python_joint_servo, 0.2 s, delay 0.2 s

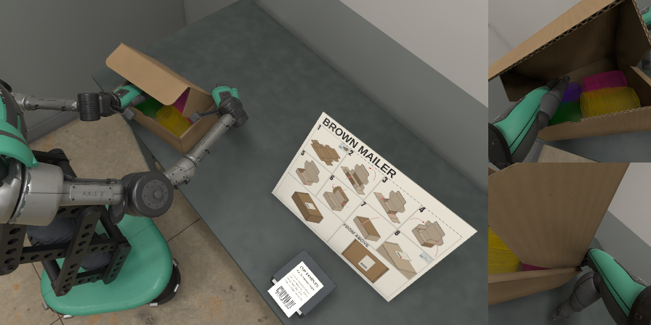R joints 45 19 -46 54 86 -51 -63, 578 -60 875, 8 20 -98, 39 89 21, 96, tips 15 -13 123, 21 106 124, 4 106 125, -13 107 121, -28 105 102. L joints 2 15 -49 116 -36 -89 81, 382 55 901, 24 -4 -97, -83 -53 -19, 29, tips 55 -104 75, 27 -143 97, 4 -153 103, -18 -144 97, -40 -123 85. Torso joints 375. Base. Camera 198 -655 1794, 31 38 -87, 79 -61 2
right.servo_j([0.794, 0.336, -0.810, 0.950, 1.498, -0.899, -1.102])
right.gripper.move(0.096)
right.move_thumb(0.015, -0.013, 0.123)
right.move_index(0.021, 0.106, 0.124)
right.move_middle(0.004, 0.106, 0.125)
right.move_ring(-0.013, 0.107, 0.121)
right.move_little(-0.028, 0.105, 0.102)
left.servo_j([0.030, 0.259, -0.853, 2.027, -0.628, -1.553, 1.421])
left.gripper.move(0.029)
left.move_thumb(0.055, -0.104, 0.075)
left.move_index(0.027, -0.143, 0.097)
left.move_middle(0.004, -0.153, 0.103)
left.move_ring(-0.018, -0.144, 0.097)
left.move_little(-0.040, -0.123, 0.085)
torso.move(0.375)
base.move(0.000, 0.000, 0.000)

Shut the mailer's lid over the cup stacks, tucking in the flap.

right.move_ring(-0.013, 0.106, 0.121)
right.move_little(-0.028, 0.105, 0.103)
left.servo_j([0.014, 0.302, -0.796, 1.974, -0.587, -1.462, 1.521])
left.move_thumb(0.056, -0.104, 0.075)
left.move_index(0.027, -0.143, 0.096)
left.move_middle(0.004, -0.154, 0.102)
left.move_ring(-0.018, -0.145, 0.097)
